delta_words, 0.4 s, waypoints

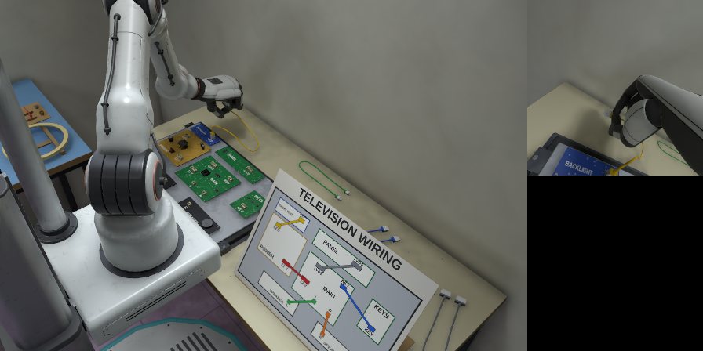R -112 885 1291, 20 95 22, 76 -30 58, 0, tips 23 62 155, 26 78 157, 9 64 89, -14 61 79, -31 59 72. Base. Camera 967, 0 67 74, 100 0 0

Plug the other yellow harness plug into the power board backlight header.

R right 26 down 32 away 7 tipaway 4 cw 23 tipleft 16t504521487i504480487m500500500r499500500l501499501 B500500500
